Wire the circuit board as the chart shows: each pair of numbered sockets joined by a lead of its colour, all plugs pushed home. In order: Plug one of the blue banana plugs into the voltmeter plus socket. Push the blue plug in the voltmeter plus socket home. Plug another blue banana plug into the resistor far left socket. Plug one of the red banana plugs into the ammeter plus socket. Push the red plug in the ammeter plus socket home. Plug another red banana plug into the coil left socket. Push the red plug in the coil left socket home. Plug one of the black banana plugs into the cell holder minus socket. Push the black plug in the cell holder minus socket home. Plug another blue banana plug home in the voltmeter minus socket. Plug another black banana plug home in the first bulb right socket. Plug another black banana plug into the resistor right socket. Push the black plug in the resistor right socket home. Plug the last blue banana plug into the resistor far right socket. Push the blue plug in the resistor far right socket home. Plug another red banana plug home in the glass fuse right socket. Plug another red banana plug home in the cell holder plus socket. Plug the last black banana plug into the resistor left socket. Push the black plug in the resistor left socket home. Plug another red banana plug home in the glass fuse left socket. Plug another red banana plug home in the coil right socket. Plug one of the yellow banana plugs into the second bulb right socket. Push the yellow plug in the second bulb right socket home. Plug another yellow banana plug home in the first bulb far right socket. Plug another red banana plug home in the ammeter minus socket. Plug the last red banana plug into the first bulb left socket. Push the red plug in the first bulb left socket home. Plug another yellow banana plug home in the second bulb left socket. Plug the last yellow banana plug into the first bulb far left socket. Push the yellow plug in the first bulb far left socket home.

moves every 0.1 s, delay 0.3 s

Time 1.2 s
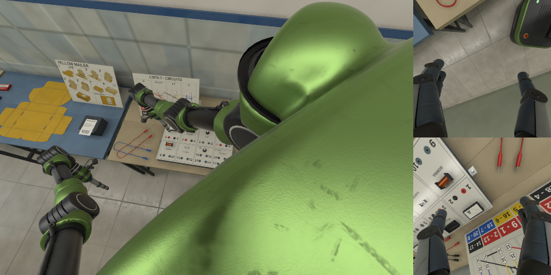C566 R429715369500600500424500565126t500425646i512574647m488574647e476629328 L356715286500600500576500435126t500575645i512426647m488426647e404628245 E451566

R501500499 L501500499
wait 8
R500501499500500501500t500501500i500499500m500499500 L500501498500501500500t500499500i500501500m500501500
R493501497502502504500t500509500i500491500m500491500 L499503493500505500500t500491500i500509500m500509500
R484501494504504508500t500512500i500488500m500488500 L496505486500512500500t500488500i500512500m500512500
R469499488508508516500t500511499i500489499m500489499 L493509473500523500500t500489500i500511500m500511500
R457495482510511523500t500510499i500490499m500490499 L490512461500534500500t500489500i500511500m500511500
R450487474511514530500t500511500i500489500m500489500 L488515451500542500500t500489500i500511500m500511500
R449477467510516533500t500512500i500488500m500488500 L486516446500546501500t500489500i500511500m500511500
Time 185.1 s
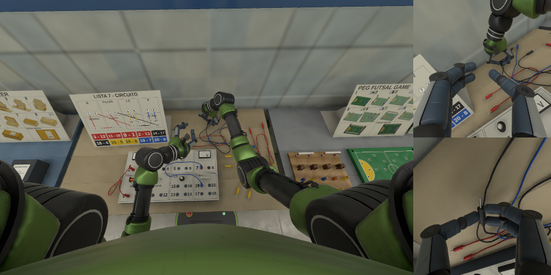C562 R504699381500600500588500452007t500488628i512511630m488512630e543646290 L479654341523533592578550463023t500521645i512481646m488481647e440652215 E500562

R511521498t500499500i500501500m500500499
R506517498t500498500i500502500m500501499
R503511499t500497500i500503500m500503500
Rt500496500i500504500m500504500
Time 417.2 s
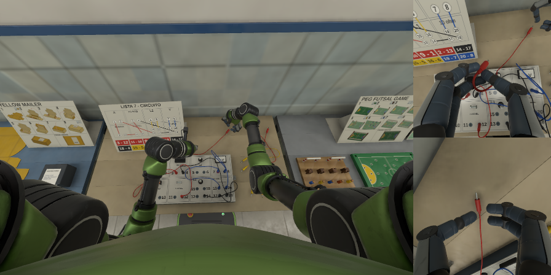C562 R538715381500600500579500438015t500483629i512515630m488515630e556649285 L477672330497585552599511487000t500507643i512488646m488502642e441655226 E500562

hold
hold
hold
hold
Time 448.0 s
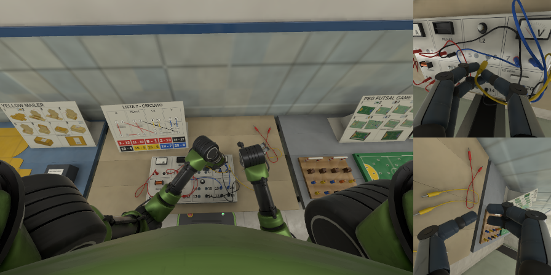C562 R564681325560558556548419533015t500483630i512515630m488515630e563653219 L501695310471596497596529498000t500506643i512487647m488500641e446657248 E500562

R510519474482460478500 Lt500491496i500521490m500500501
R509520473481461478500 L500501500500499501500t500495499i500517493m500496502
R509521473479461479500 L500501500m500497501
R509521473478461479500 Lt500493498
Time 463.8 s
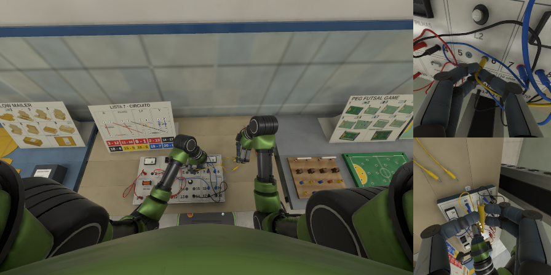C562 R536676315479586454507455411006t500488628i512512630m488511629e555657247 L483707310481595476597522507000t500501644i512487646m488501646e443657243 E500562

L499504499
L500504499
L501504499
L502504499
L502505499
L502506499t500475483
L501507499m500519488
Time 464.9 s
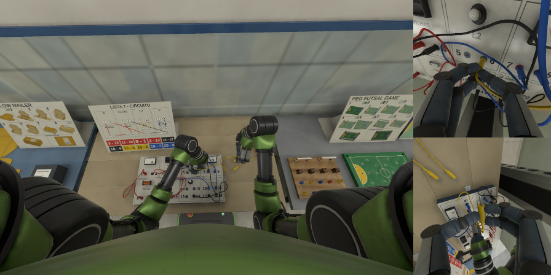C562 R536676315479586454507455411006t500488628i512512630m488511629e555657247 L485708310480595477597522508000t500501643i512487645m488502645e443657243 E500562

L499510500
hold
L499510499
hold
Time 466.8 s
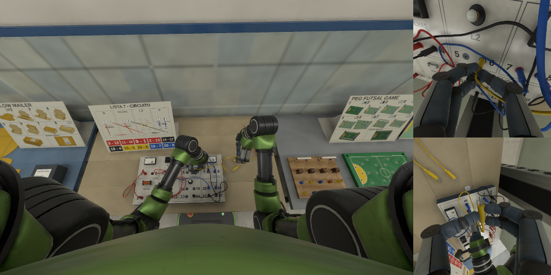C562 R536676315479586454507455411006t500488628i512512630m488511630e555657248 L484709310480595477597522508000t500501642i512486645m488499644e443657244 E500562

L500498499i500499500
L500493499i500501499
L500486499
L499476500
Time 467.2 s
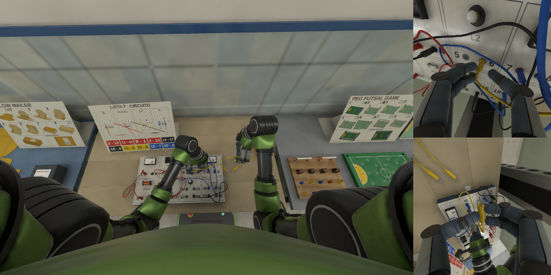C562 R536676315479586454507455411006t500488628i512512630m488511630e555657247 L484709310480595476597522508020t500519646i512482647m488483646e443657243 E500562

L498468500
L496463499501502500500
L495462499502504499500t500502499i500498500m500498500
Rt500505497i500495497m500497499 L496464499507511497500
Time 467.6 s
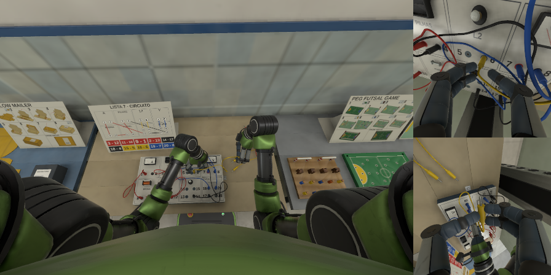C562 R536676315479586454507455411006t500488628i512512630m488511630e555657247 L484706310480595476597522508019t500519646i512483646m488482646e443657243 E500562

L498467500512518494500
L501471499517527491500t500501500
L504473500521532489500
L506475500523536489500
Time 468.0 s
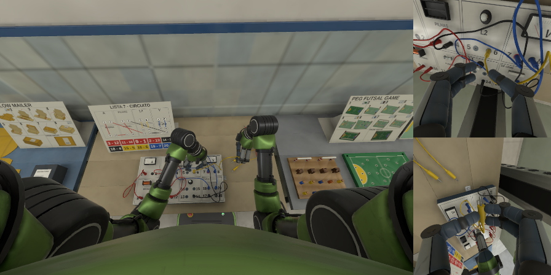C562 R536676315479586454507455411006t500488628i512512630m488511630e555657247 L483694310481596479598521505021t500520646i512482646m488481646e444657244 E500562

L508476501524537488500
L510478501525538488500
L511478501525538488500
L514479502525538488500
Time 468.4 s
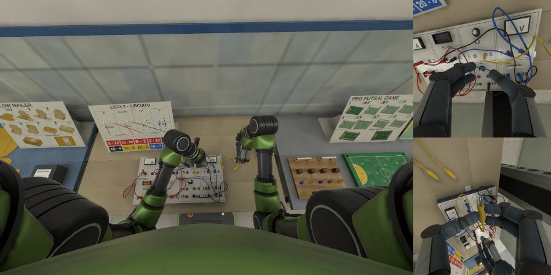C562 R536676315479586454507455411006t500488628i512511630m488511630e555657247 L484683311489599507596512475023t500521645i512481646m488480646e441657238 E500562

L517479502525537488500
L521480503526537487500
L524481503526537486500
L528483504525537486500
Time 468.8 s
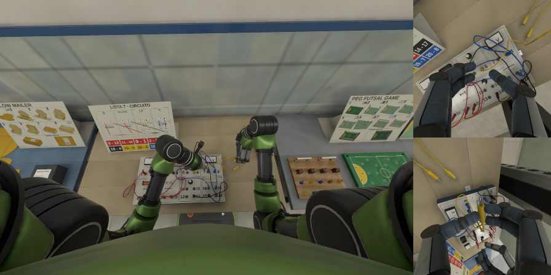C562 R536676315479586454507455411006t500488628i512511630m488511630e555657247 L488676312511593534579512440023t500521645i512481646m488480646e438656231 E500562

L532486504524538485500
L536490505523538484500
L540495505521538482500
L543500505518537481500
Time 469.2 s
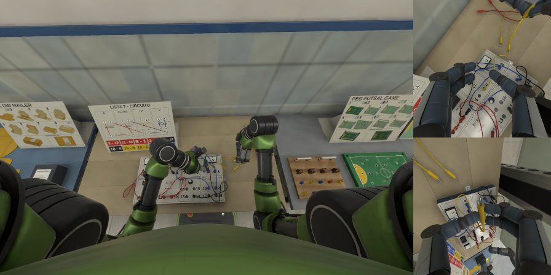C562 R536676315479586454507455411006t500488628i512511630m488511630e555657247 L496669314542577548551523417023t500521645i512481646m488480646e438655227 E500562

L545504505514535481500
L542510504510529483500
L535515503506521487500
L524519501503513492500
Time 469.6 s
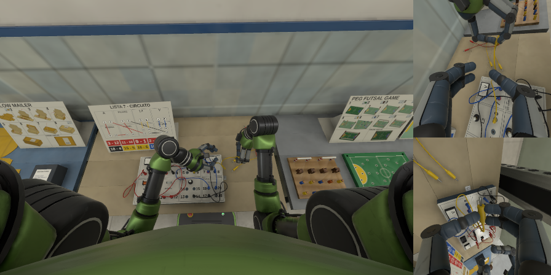C562 R536676315479586454507455411006t500488628i512511630m488511630e555657247 L510666316574555539520538410023t500521645i512481646m488480646e440656232 E500562

L513519500
L506515499
L502509499
hold
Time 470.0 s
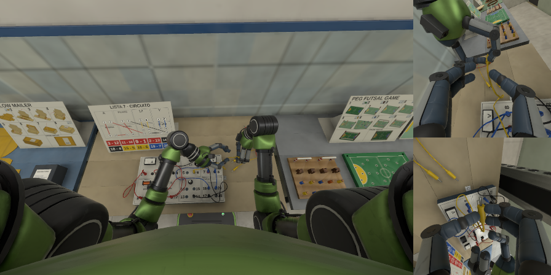C562 R536676315479586454507455411006t500488628i512511630m488511630e555657247 L522669316590539521501544410023t500521645i512481646m488480646e443657241 E500562

hold
hold
L504503499500499500500
L508504499
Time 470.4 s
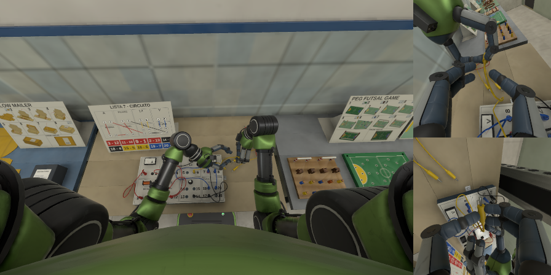C562 R536676315479586454507455411006t500488628i512511630m488511630e555657247 L524673316591538519500545411023t500521645i512481646m488480646e443657242 E500562

L514506498500498499500
L518507498500498499500t500496500i500504500m500504500
L519507498
L516506498t500496500i500504500m500505500
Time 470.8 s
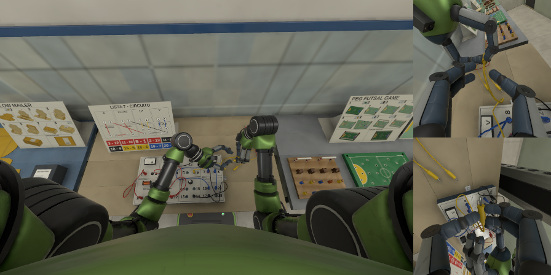C562 R536676315479586454507455411006t500488628i512511630m488511630e555657247 L525673316590538520501545411023t500521645i512481646m488480646e443657242 E500562

L511504499t500496500i500504500m500505500
Lt500496500i500504500m500505500
Lt500498500i500501500m500501500
Lt500493497i500506498m500505498
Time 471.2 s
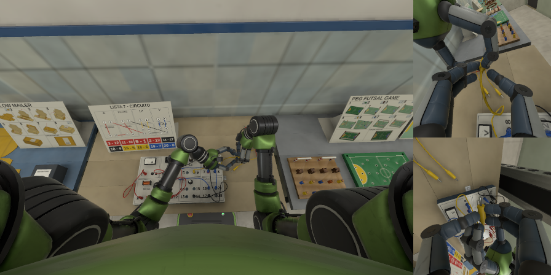C562 R536676315479586454507455411006t500488628i512511630m488511630e555657247 L531675316590537521502545411015t500517645i512485646m488485646e443657243 E500562

Lt500498500i500503500m500502500
Rt500504498i500497499 Lt500494498i500505499m500505499
Rt500501500i500499500m500499500 Lt500486494i500512496m500511496
Rt500499500i500501500m500501500 Lt500479488i500518492m500516492
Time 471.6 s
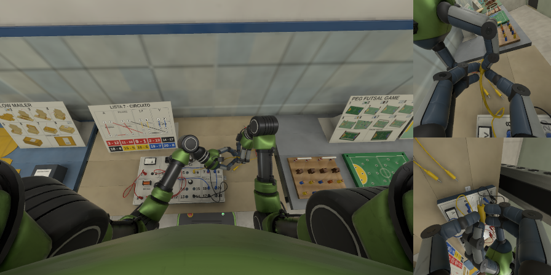C562 R536676315479586454507454411006t500488628i512511630m488511630e555657247 L532675316590537521503545411007t500512644i512487646m488489646e443657243 E500562

Rt500498499i500502499m500503500 L501501499500500500500t500487493i500514494m500509495
Rt500497499i500504499m500504500 Lt500493497i500512496m500502499
Rt500496499i500505500m500505500 Lt500494498i500514495m500501500
Rt500494500i500505500m500505500
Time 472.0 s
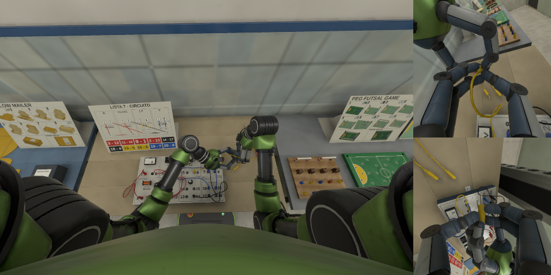C562 R536676315479586454507454411008t500487629i512512630m488512630e555657247 L532675316590537521503545411000t500506642i512486646m488499642e443657243 E500562

Rt500495501i500504501 Lt500498499i500510496m500498501
Lt500498500i500509497
R501499500t500499501 Lt500494498i500512496m500501500
R502497501 L498500500t500493497
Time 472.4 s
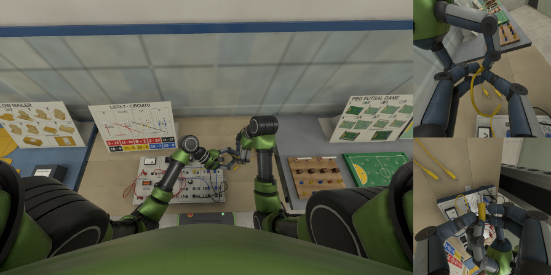C562 R536676315479586454507455411019t500481628i512517630m488517630e555657247 L532675316590537521503545411000t500507643i512487646m488498643e443657243 E500562

R505492504t500501500m500501500 L494499499500499501500t500491496m500504499
R508487508500503500500t500504500i500497500m500497500 L489498497499498502500
R513485511499509502500t500502499i500499500m500499500 L482496491498494505500
R516487512498518504500t500503500i500497500m500498500 L475493484495489509500
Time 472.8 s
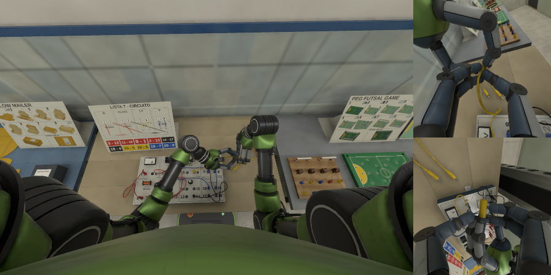C562 R536676315479586454507455411022t500479630i512519630m488518630e555657248 L532675316590537521503545411000t500507643i512491645m488497643e443657243 E500562

R520492512497528507500t500502499i500498499 L467491474491482516500
R521497512496537508500t500501500i500499500 L460491467487475521500
R522501512495542510500t500502499i500498499m500498499 L456493463484470524500
R522503512494545511500t500499500i500500501m500501500 L453498463482466525500t500490495i500509496m500505498
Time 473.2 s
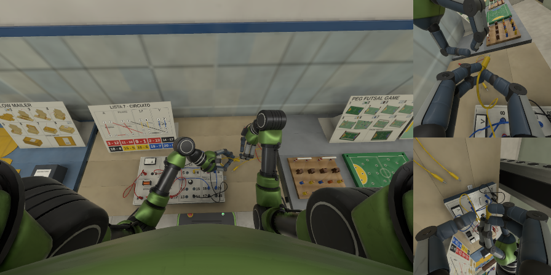C562 R540671319471585456498454411017t500482629i512516630m488517630e555657252 L526674313586544527507542409000t500506643i512491645m488498644e441657238 E500562

R522504512494545512500t500502500i500499500m500499500 L451504466480465524500t500487494i500512495m500507497
R522505513493546512500t500500501i500500501m500500501 L451511469479464524500t500485492i500514494m500509496
R522506513493545513500 L454517472479464523500t500483490i500516492m500511494
R521506513493545513500 L458522475480463524500t500480488i500519491m500513493
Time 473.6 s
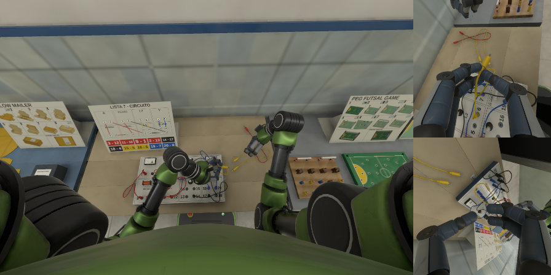C562 R547671324444578471464446424015t500483629i512515630m488516630e556657252 L511672302559570541528530409000t500506643i512491645m488498643e433654226 E500562

R521507514493545514500 L464527479481463524500t500483490i500517492m500510494
R520507514492545515500 L470531482481463525500t500486492i500514494m500507496
R520508515492544516500 L477536486482464525500t500491496i500510496m500503499
R520508516492544516500 L483539489484465525500
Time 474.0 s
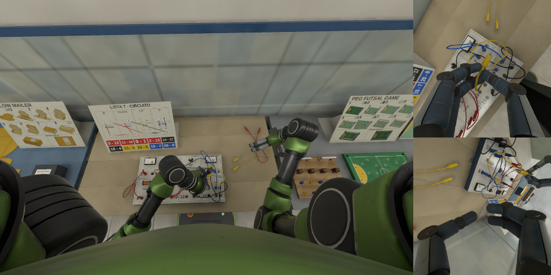C562 R553672329426567500441434453015t500484629i512515631m488516631e555657248 L495678293521590538557521420000t500505642i512491645m488500643e426651220 E500562

R519509517492544517500 L488539491486468523500t500492497i500509497m500503499
R518509517492544517500 L491536494488472521500t500490495i500510496m500504498
R518510518491543518500 L494530496491478517500t500487494i500513495m500507497
R518511520491543519500 L497523497493484513500t500488494
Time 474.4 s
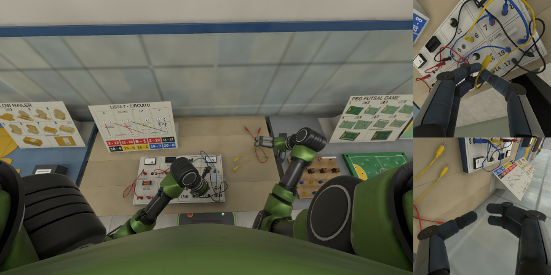C562 R560674335423554533440420491015t500484629i512515631m488516631e553657244 L487690288482596520578526443000t500505643i512491646m488499644e425653225 E500562

R518512522490542520500 L498515498t500490495i500511496m500505498
R517514524490542521500 L499508499498495504500t500491496i500510496m500504498
R517515525489542521500
R516517527488542521500
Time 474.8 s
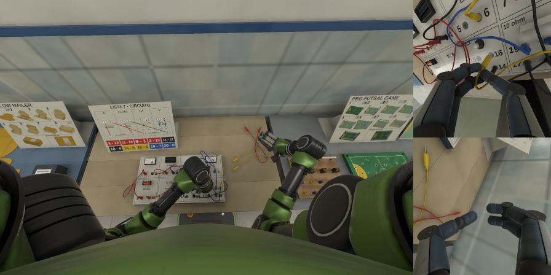C562 R566676342436544563462411524015t500484629i512515631m488516631e551657240 L484699287461592503584537460000t500505643i512491646m488499644e430655232 E500562

R516518528488541522500
R516519529487540522500
R515521528487540523500
R514521528486540523500
